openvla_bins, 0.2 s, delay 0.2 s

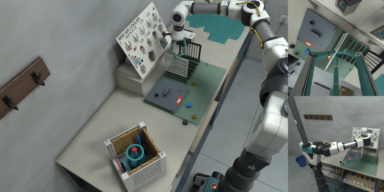R 204 -246 1476, 5 65 76, 50 -67 54, 4, tips 0 -8 200, 8 4 199, -7 4 199. Base. Camera 1217, -7 -63 -78

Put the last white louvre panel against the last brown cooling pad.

126 112 105 128 127 126 0 128 128 128 128 128 128 128 128 128 128 128 128
